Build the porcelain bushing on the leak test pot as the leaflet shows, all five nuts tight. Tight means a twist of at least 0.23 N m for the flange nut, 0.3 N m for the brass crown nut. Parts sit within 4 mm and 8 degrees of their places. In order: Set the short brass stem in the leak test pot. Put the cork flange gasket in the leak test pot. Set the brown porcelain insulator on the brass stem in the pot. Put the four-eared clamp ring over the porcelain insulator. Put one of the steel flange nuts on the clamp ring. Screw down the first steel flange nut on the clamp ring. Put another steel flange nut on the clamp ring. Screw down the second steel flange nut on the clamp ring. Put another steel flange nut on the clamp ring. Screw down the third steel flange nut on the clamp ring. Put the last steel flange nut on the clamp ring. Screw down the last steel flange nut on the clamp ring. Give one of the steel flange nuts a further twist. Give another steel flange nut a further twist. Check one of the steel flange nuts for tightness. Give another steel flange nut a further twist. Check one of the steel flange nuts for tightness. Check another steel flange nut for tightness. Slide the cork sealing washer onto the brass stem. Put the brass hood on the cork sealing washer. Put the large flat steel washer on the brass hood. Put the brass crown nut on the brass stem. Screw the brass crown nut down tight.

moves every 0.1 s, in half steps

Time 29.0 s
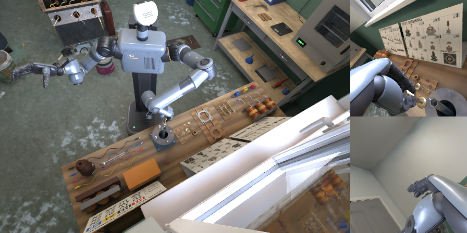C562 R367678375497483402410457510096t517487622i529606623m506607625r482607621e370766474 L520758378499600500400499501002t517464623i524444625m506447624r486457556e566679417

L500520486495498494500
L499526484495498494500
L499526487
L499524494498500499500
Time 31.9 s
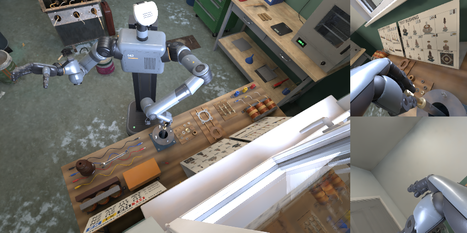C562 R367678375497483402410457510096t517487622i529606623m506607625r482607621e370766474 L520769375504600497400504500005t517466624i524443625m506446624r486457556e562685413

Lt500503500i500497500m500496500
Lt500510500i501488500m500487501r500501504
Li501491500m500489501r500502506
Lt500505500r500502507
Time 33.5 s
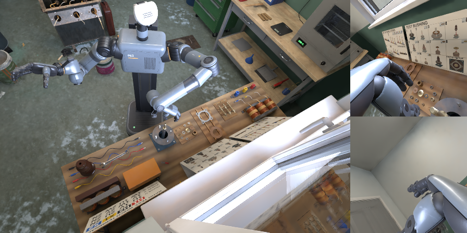C562 R367678375497483402411457510096t517487622i529606623m506607625r482607621e370766474 L529757380503600497400503500041t517482624i526424624m506424625r487460567e572678422

hold
hold
Lt500501500
hold
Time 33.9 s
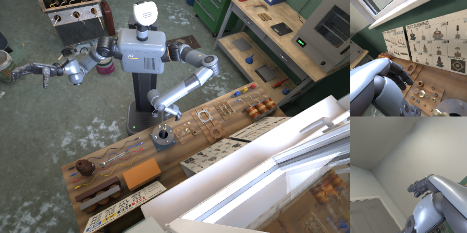C562 R366678375497483402410457510096t517487622i529606623m506607625r482607621e370766474 L529757381504600497400504500044t516483624i526423624m506422625r487460567e573678422

Lt500502500i500498501m500501499
Lt500508501i501490502m500511495
Lt500518501i502481501m500528477
Lt500524499i502478499m500529463
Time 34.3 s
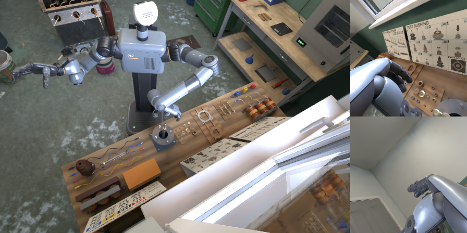C562 R367678375497483402410457510096t517487622i529606623m506607625r482607621e370766474 L529757381504600497400504500051t516492625i527412626m506436617r487460567e573678422

Lt501521497i502482497m500520460
Lm500506477
Lm500503491
Li500499500m500501495
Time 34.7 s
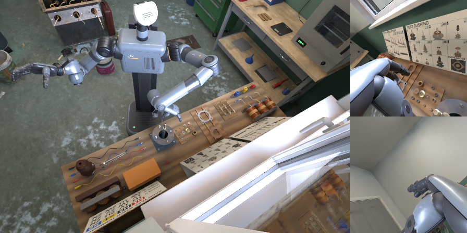C562 R367678375497483402410457510096t517487622i529606623m506607625r482607621e370766474 L529757381504600497400504500071t517512622i529395624m506456579r487460567e573678422

hold
hold
hold
L516508501497494500500t500488502i500505502
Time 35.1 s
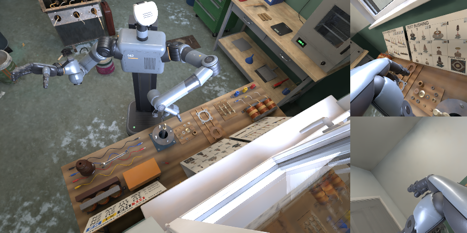C562 R367678375497483402410457510096t517487622i529606623m506607625r482607621e370766474 L529757381504600497400504500071t517513622i529395624m506456575r487460567e573678422

L534518504494488498500t500482502i499511501
L556532507488482496500t500483501i499511501
L572540509483474496500t500488500i499511500
L581546510481470496500t500488500i499511500
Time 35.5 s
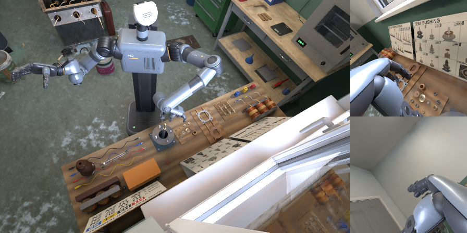C562 R367678375497483402410457510096t517487622i529606623m506607625r482607621e370766474 L541763382506599490401505486046t517494624i528407625m506456575r487460567e578681426

L582548511481470496500t500486500i499511500
L584550512481470496500t499492500i499510500e533516530
L584550512479470495500i499511500e529516528
L585548511480470494500i499511500e526518525
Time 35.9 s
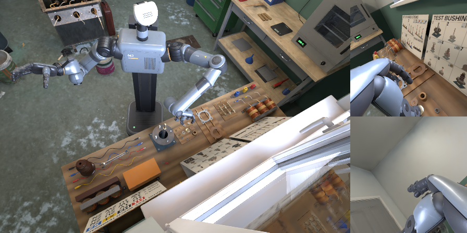C562 R367678375497483402410457510096t517487622i529606623m506607625r482607621e370765474 L559774383513596477407504463028t517483624i526421625m506456575r487460567e586685433

L585550511481470492500i499505500
L585550508481470492500t500498500i499504500
L585550508482470490500t500497500
L584550509484470489500t501499500
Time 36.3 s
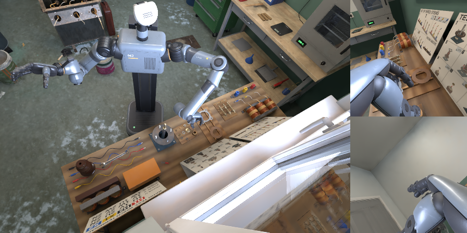C562 R367678375497483402410457510096t517487622i529606623m506607625r482607621e370766474 L579785385525591468418502442023t516482624i526428625m506456575r487460567e590690436

L584550509484470489500t501496500i500505499m500500499r500500499
L582550508485470487500t500498500i500500499m500500499r500501500
L582550508485470487500t500498500i500499500m500499500r500500501
L582550508485470487500m500500501r500500501
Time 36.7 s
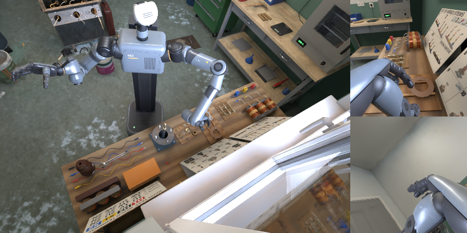C562 R367678375497483402410457510096t517487622i529606623m506607625r482607621e370766474 L597796387541584465434501425020t517479624i526430625m506456574r487460567e592697436

L580550507485470487500e496530485
L573556504486474488500
L559562502490480490500
L540564499495488494500
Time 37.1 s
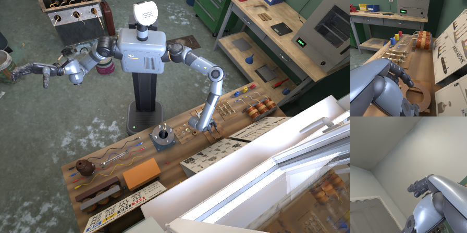C562 R367678375497483402410457510096t517487622i529606623m506607625r482607621e370765474 L614808388555577467450499413020t517479624i526429625m506456575r487460567e590706432

L523562494
L512552496
L507540497
L504522498
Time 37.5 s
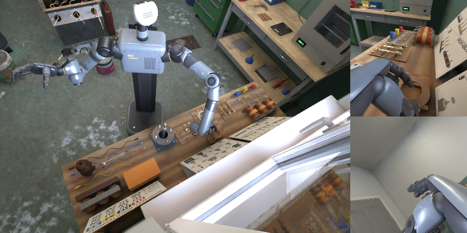C562 R367678375497483401410457510096t517487622i529606623m506607625r482607621e370765474 L618820387557576468452499412020t517479624i526429625m506456575r487460567e587715428

hold
hold
hold
L500512500t500499500
L503524500497500500500i500502500
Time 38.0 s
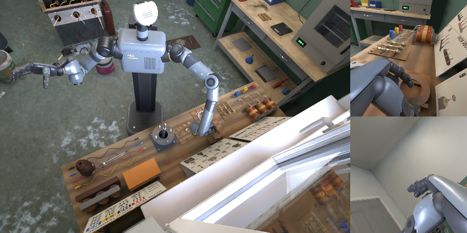C562 R367678375497483402410457510096t517487622i529606623m506607625r482607621e370766474 L618822387557576467451499413020t517479624i526429625m506456575r487460567e587716427

L504528498i500501500
L504526498
L503524500
L500518500
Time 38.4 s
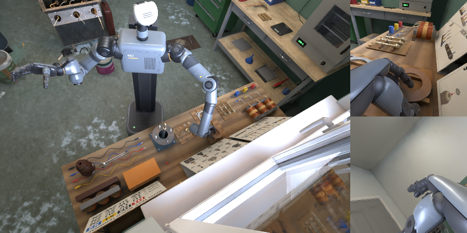C562 R367678375497483402410457510096t517487622i529606623m506607625r482607621e370766474 L619828386556575467452498413018t517478624i526430625m506456575r487460567e585721426

L500510500
hold
hold
Lt500497500i500504500
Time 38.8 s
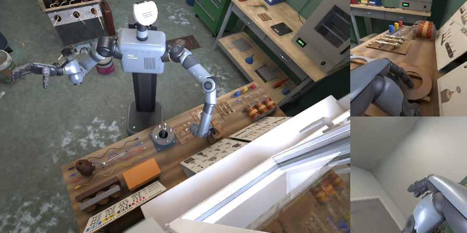C562 R366678375497483402410457510096t517487622i529606623m506607625r482607621e370766474 L619828386556576467452498413018t517478624i526430625m506456575r487460567e585722426

Lt500495500i500506500
hold
Lt500495500i500506500
Lt500496500i500506500
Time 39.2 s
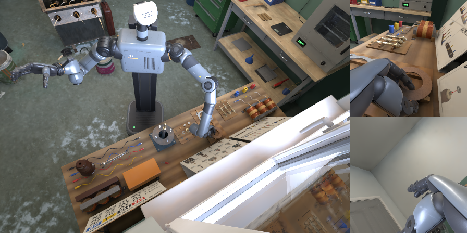C562 R366678375497483402410457510096t517487622i529606623m506607625r482607621e370766474 L619828386556576467452498413009t517472624i525437625m506456575r487460567e585722426

Lt500496500i500506500
Lt500499500i500502499
Lt500496499i499506498m500500498r500500499
Lt500495498m500500497r500500497
Lt500494498i499507498
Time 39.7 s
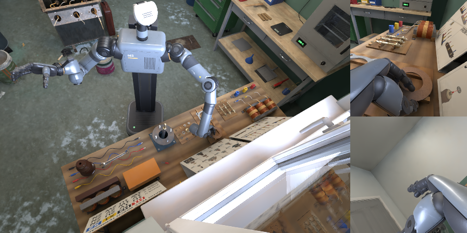C562 R366678375497483402410457510096t517487622i529606623m506607625r482607621e370766474 L619829386556576467452498413007t517471623i525439625m506456573r487460565e585722426

Lm500500497r500500497
Lt501494499m500500497r500500497
Lm500500497
L500500500
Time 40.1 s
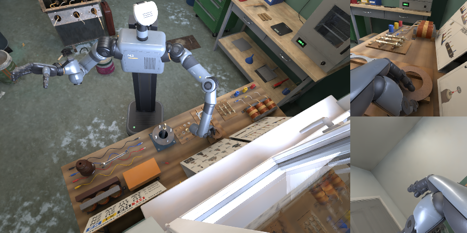C562 R367678375497483402410457510096t517487622i529606623m506607625r482607621e370766474 L619829386556575466451497413007t517471623i525440625m506456570r487460562e585722426

L500492500m500500497r500499498
L502480501
L502466501t501496499i500504499r500499499
L497452500m500500501
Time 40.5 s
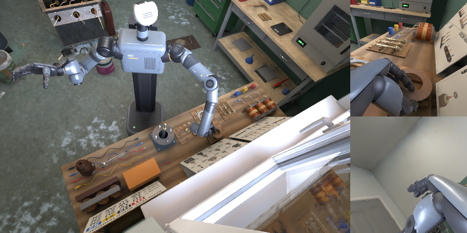C562 R367678375497483402410457510096t517487622i529606623m506607625r482607621e370766474 L619823386556576466451497413007t517471623i525439625m506456567r487459560e586718427

L488432499t501495499r500500501
L477418498
L452422496499498502500
L431430494
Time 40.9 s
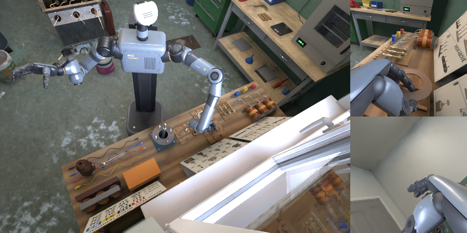C562 R367678375497483402410457510096t517487622i529606623m506607625r482607621e370766474 L611807386556576466452496412007t517471623i525439625m506456569r487459561e590707431

L418438492499498502500e492462494
L412444490497498500500i500506498
L411444492497498500500t501495499
L412444493498498503500m500500499r500500499
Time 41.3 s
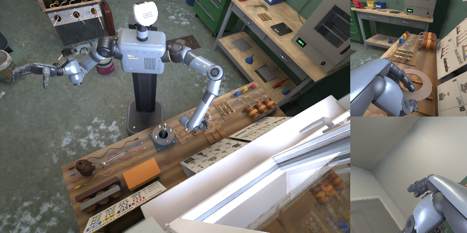C562 R367678375497483402410457510096t517487622i529606623m506607625r482607621e370766473 L592794384555576465453494412007t517471623i525440625m506456569r487459561e588700429

L414446494t501494499
L412446493499498502500
L414444491497498501500
L414444491497498501500
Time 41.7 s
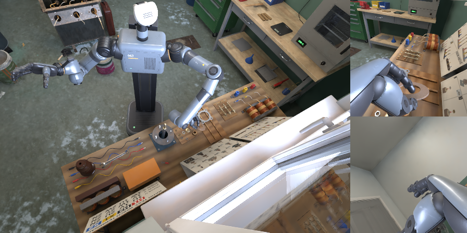C562 R367678375497483402410457510096t517487622i529606623m506607625r482607621e370766473 L573782383554576464454491412000t517467623i524444624m506456568r487459560e584696426

L414446491498498503500t500497499i500504499m500500499r500499500
L412446493498498503500e458470469
L430456495t499499501i500500501m500500508r500501507e456462472
L466478496i500500502m500500508e474478485
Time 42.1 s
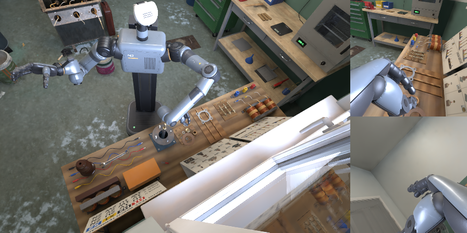C562 R366678375497483402410457510096t517487622i529606623m506607625r482607621e370766474 L556772381553576464455489412000t517465623i524445624m506457571r487459563e576690420

L494496498t500499501i500501501
Lt500496500i500504500
Lt500496500i500504500
L500500500t500499501i500498501
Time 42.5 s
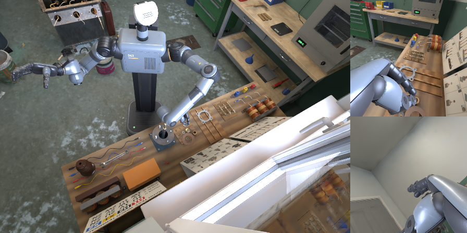C562 R367678375497483402411456510096t517487622i529606623m506607625r482607621e370766474 L557772381553577464455490411000t517462623i524448625m506456575r487460567e575689419

Lt499514503i501482504
Lt500530503i503467503
Lt500542499i504454499
Lt501532497i503467497
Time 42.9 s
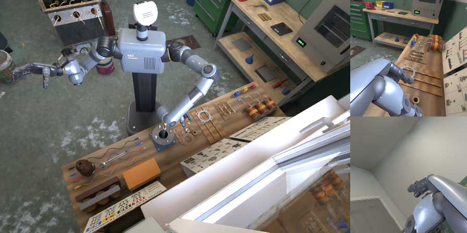C562 R367678375497483402410457510096t517487622i529606623m506607625r482607621e370766474 L556772381553576464455490411046t517496626i527410628m506456575r487460567e575689419

Lt500524495i502481496
Li501489497
Lt500507498
hold
